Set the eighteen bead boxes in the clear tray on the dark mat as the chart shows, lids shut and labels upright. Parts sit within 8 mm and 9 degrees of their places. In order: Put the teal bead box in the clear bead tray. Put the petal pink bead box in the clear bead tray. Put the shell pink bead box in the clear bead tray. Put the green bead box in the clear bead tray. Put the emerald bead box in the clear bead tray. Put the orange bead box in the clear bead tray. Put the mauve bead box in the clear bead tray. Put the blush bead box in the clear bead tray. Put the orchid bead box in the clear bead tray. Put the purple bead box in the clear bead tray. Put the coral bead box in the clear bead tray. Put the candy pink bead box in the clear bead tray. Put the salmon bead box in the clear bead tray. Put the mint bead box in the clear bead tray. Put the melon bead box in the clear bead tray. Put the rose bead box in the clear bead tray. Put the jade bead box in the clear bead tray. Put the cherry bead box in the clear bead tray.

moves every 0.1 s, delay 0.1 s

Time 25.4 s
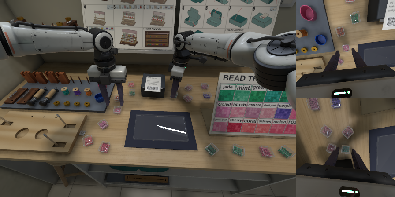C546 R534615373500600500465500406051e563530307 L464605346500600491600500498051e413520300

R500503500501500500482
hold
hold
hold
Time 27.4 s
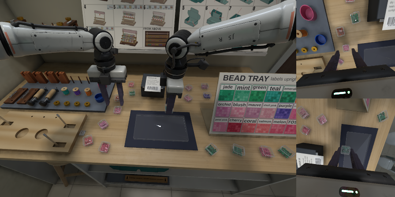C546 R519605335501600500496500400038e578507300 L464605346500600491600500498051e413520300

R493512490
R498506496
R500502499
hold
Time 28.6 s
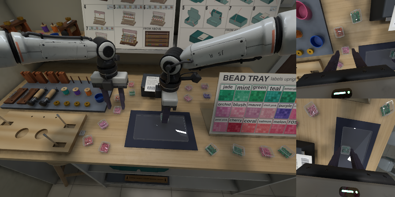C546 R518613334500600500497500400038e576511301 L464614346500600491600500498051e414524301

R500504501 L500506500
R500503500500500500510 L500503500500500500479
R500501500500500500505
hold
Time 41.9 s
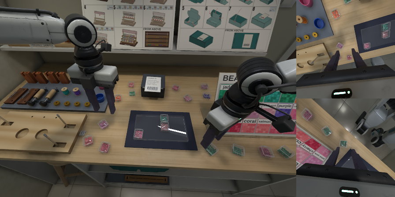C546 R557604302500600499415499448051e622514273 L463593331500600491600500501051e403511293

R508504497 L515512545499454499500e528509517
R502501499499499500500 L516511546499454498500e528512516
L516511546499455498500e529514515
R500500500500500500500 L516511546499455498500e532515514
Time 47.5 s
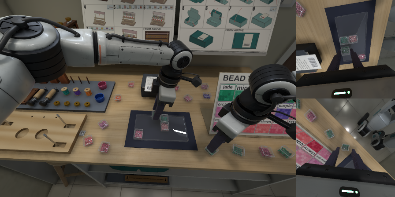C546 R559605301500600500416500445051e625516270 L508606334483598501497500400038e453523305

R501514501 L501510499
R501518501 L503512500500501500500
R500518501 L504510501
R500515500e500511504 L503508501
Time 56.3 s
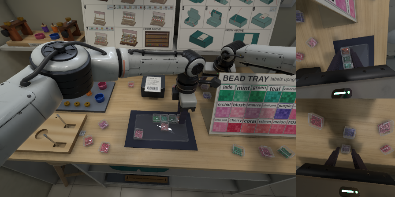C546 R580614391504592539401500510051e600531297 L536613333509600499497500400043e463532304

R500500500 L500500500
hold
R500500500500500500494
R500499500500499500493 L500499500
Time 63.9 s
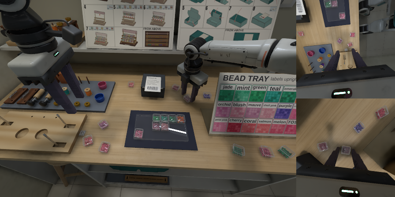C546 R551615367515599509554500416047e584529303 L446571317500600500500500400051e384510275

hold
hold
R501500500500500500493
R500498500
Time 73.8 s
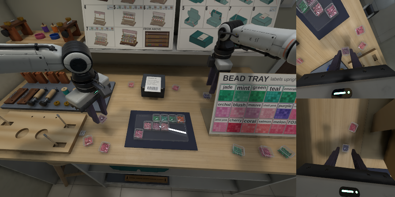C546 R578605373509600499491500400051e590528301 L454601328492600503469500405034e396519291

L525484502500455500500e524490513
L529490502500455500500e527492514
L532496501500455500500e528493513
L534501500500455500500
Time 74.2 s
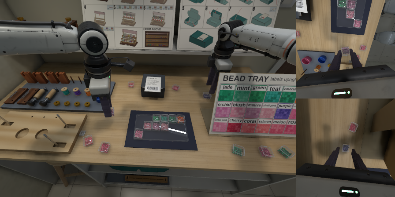C546 R578605373509600499491500400051e590528301 L466594328492600497536500407034e408516297

L535506500500455500500
L536512498500456500500
L534517496501457499500e524504509
L528520496501460499500e518503506
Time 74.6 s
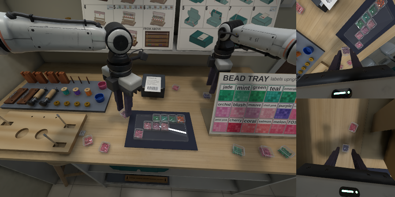C546 R578605373509600499491500400051e590528301 L482598328495600492587500450034e420517302

L522521496500466499500
L513517496500476499500
L506510498501485500500
L502504499500493500500
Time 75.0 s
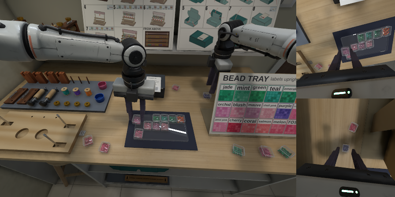C546 R578605373509600499491500400051e590528301 L490606326499600491600500493034e424519303

L500501500500498500500
hold
L500500500
hold
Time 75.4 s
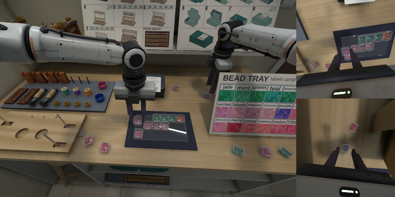C546 R578605373509600499491500400051e590528301 L490606326500600491600500497034e424519303

hold
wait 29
L501501499
R500501500 L503503498
R499507500500501500500 L502506499
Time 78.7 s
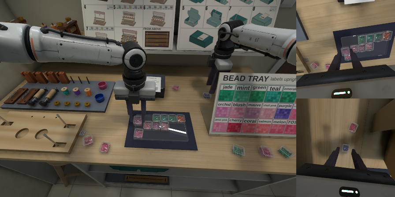C546 R578605373509600499491500400051e590528301 L490607326500600491600500497034e424519303

R499514499500502500500 L501508500
R499518499 L502507498
R500518499500501500500 L504505496
R500514500 L503505497
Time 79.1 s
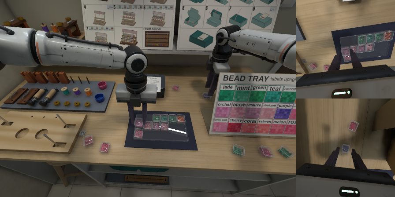C546 R577611372509600499489500401051e590531301 L491610325500600491600500497034e425521304

R500510501 L501505499
R500506500 L500504500
R500503500500500500479 L499503501500500500510
L499501501500500500505
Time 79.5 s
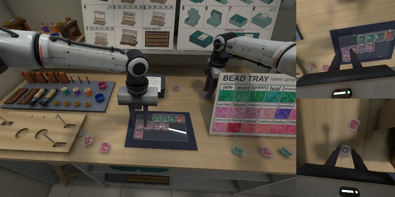C546 R577615372509600499488500401051e589533302 L492612325500600491600500497034e425522304

hold
L500500500
hold
hold
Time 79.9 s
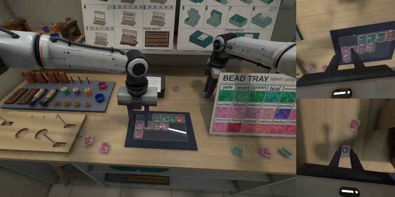C546 R577615372509600499488500401034e589533302 L492612325500600491600500497039e425522304

R500498500 L499499500
R500492500500501500494 L497494499500499500500
R498483500500503500500 L492488497500497500500
R490470501500506500500e493482502 L478484493500494500500
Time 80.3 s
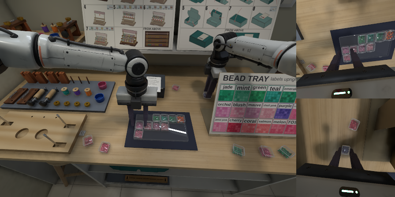C546 R577612372509600499487500401034e589531302 L491610324500600491600500498039e423521303

R481460503500510500500 L464484488500492500512
R467458502500516500500 L451487484500490500500e452487479
R456464498500521500500 L445492481499488500500e448490473
R451474489500526499500 L443496480499487500500e447497468
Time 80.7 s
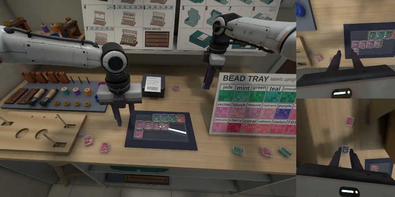C546 R566596373508600497468500405034e581523303 L473604319501600492599500511051e403516294

R451483478500531500500 L443500481499486500500e448501463
R457492465500534500500 L447502482499487501500
R464499455500535501500 L454503484499488501500
R471506448500535501500 L467503489499490501500
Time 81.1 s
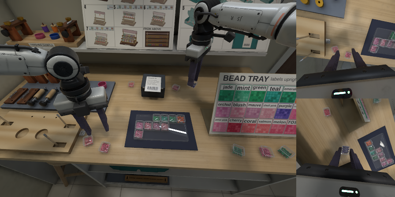C546 R545590359507600494424501435034e583515301 L448604310504600492594499533051e383517278

R476510444499534501500 L480503493499493501500
R478516444499532501500 L491502497500497501500
R479521446499530501500e514493492
R479526453499526501500e506496496
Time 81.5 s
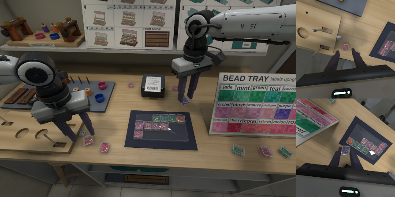C546 R535595337503600493404501473034e591511297 L442605308504600492592499539051e379519273

R479527463499522501500
R485523477499515501500
R492517489499508500500
R497509497
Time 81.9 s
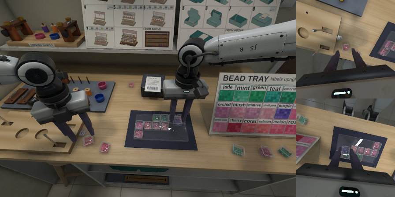C546 R528605324500600491400500501034e590512298 L442605308504600492592500539051e379519273

R499503500
R500500500
hold
hold
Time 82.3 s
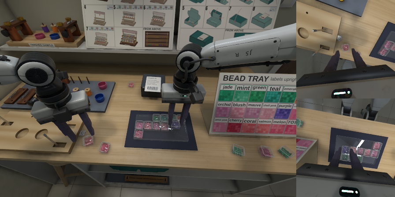C546 R528607323500600491400500502034e590513298 L442605308504600492592500539051e379519273

hold
hold
hold
hold
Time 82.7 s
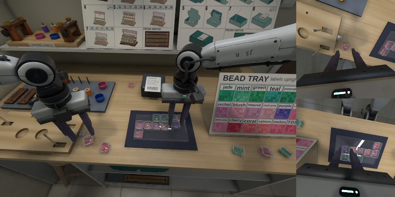C546 R528607323500600491400500502034e590513298 L442605308504600492592500539051e379519273

hold
hold
hold
hold
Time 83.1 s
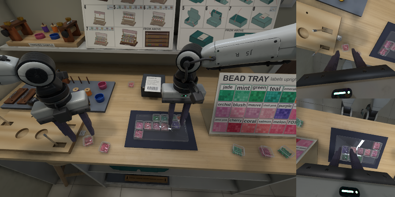C546 R528607323500600491400500502034e590513298 L442605308504600492592500539051e379519273

hold
hold
hold
hold
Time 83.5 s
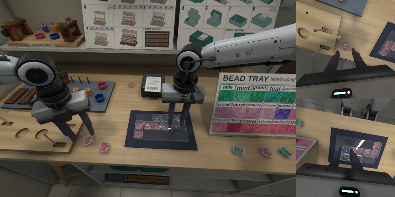C546 R528607323500600491400500502034e590513298 L442605308504600492592500539051e379519273

hold
hold
hold
hold
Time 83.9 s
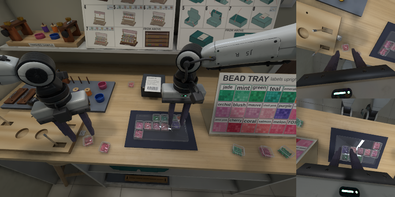C546 R528607323500600491400500502034e590513298 L442605308504600492592500539051e379519273

hold
hold
hold
hold
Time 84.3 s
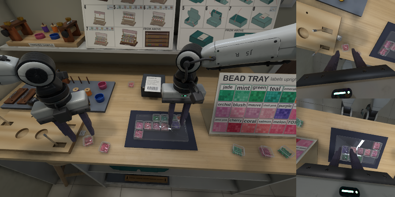C546 R528607323500600491400500502034e590513298 L442605308504600492592500539051e379519273

hold
hold
hold
hold
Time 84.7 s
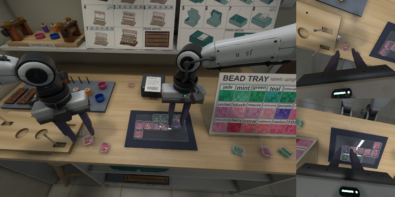C546 R528607323500600491400500502034e590513298 L442605308504600492592500539051e379519273

hold
hold
hold
hold
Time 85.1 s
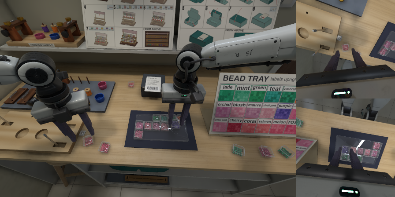C546 R528607323500600491400500502034e590513298 L442605308504600492592500539051e379519273

hold
hold
hold
hold
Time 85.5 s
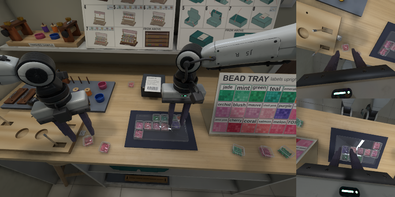C546 R528607323500600491400500502034e590513298 L442605308504600492592500539051e379519273

hold
hold
hold
hold
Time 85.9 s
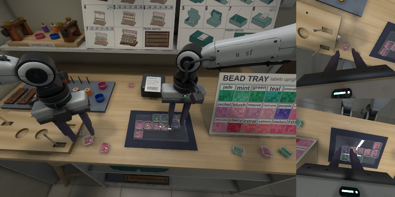C546 R528607323500600491400500502034e590513298 L442605308504600492592500539051e379519273

hold
hold
hold
hold
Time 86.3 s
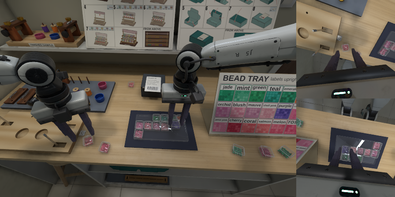C546 R528607323500600491400500502034e590513298 L442605308504600492592500539051e379519273

L500507501
R500501500 L500514501500501500500
R499505501500501501500 L499517501
R499510501500502501500 L499517501
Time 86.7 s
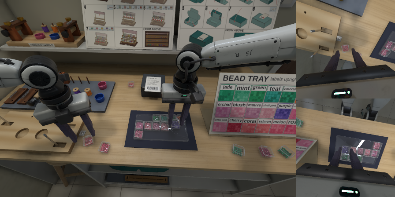C546 R527608323500600491400500503034e590513298 L442610308503600492592500538051e380521275

R498511502 L500514500e503502504
R496510503 L500510500
R498506502501500500500 L500506500
R500503501501500500510 L500503500500500500479
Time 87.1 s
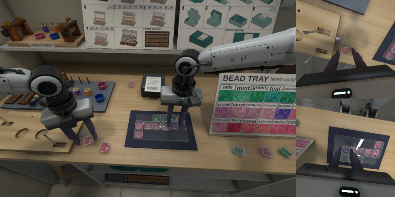C546 R527612324499600491400500504034e589515299 L442614308503600492592500538051e380522276

R500501500500500500505
L500500500
hold
hold
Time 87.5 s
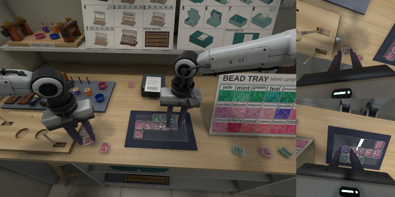C546 R527612324499600491400500504039e589516299 L442615308503600492592500538034e380522276

hold
R500499500 L500499500500501500494
R502494500501503500500 L500493500500503500500
R506489498502507500500 L501485500500507500500
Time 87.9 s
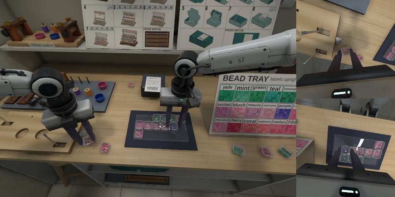C546 R527612324499600491400500504039e589515299 L442614308503600492593500537034e380522276

R517486493503516499500 L502475499500517500500
R530486488504525499512 L505468498500528500500
R542488484505531498500 L511470497500538500500
R550491481505532497500 L518475497499545501500e516484514
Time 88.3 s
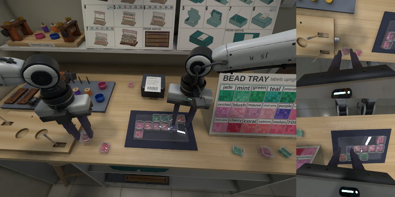C546 R536606321499600498406500533039e602509290 L444603308501600492600499506034e381518276

R553493481505532497500e545502463 L524482498499547501500e523485520
R555495481504532496500e547516462 L530487498500548500500e525489521
R556496482503531495500e542522461 L534491498500548500500
R557497483503530494500e537523459 L536493500500547500500
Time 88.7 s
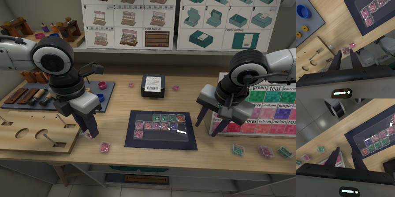C546 R560603313504600505432499574051e622513273 L455595307494600493578500438034e393512285

R557498483502530494500e531525459 L538495501500546499500
R558499483502531494500e525526459 L539497501500546499500
R558501483501531493500 L541499502500546500500
R557503483500531493500 L542501503500546500500
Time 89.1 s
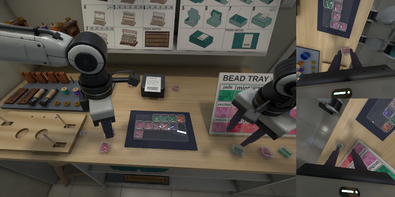C546 R588602305515599504478499598051e635524254 L475594307491600499510500400034e408511296

R552505484499530493500 L541502504500546499500
R544506487499527494500 L540504505500546499500e533506513
R531506491499519495500 L539506505500546499500e533504510
R519504494499511496500 L539508506501546499500
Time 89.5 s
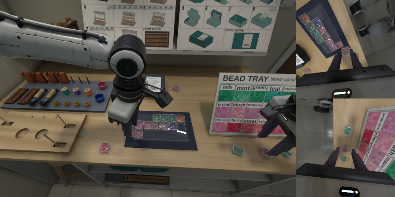C546 R605604299521598497515499599051e638531243 L490595309492600504450499413034e424514302

R509502497499505498500 L536511508500547499500
L531515509500547499500
L524518509500543499500e515515505
L517519507501538499500e510512503
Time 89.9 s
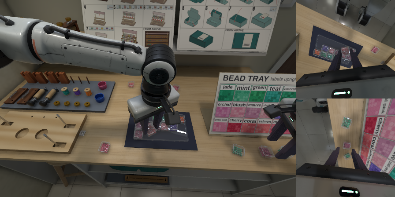C546 R609605298523597495522500598051e638531242 L505600312497600507406499466034e434520305

L510516505501528499500e504510502
L504511502500517499500
L501505501500507500500
L500502500500502500500
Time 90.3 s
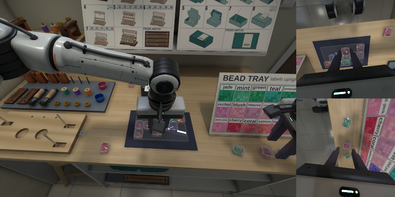C546 R609605298523597495521500598051e638531242 L509607314500600509400500503034e436523306

hold
hold
hold
hold
